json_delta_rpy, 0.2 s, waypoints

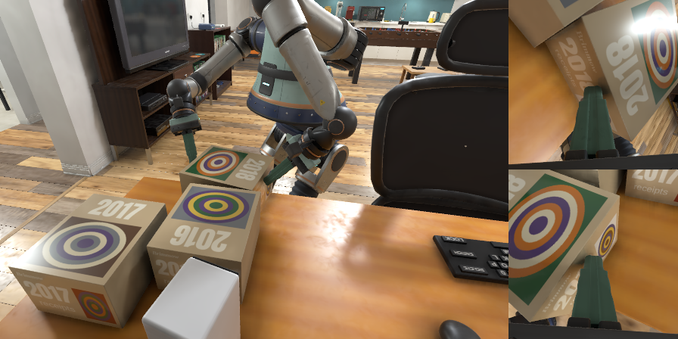R 475 119 815, 16 68 -72, 88 -42 -20, 0. L 352 308 822, 34 -53 -78, 18 -78 61, 0. Camera 710 755 1203, -49 -70 -52, -83 56 2

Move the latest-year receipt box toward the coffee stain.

{"right": {"position": {"x": -5.5, "y": 9.9, "z": 10.0}, "rotation": {"roll": 0.5, "pitch": 0.3, "yaw": 0.8}}, "left": {"position": {"x": 1.2, "y": -6.8, "z": 10.0}, "rotation": {"roll": -0.9, "pitch": -0.9, "yaw": -0.7}, "grip": 0.01}}
